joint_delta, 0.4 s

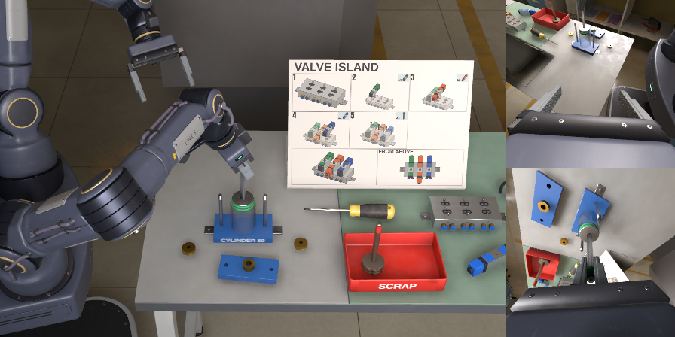R joints 28 38 67 101 -67 65 43, 518 -113 982, 40 10 -91, -25 97 0, 11. L joints 22 11 1 109 33 65 59, 410 210 978, 16 -74 -65, -98 -16 -6, 110. Torso joints 452. Base. Camera 245 -1216 2037, 19 71 -68, 97 -26 0

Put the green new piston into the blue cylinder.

R501531465539442456546489 L500501500500500499499500 B500500500
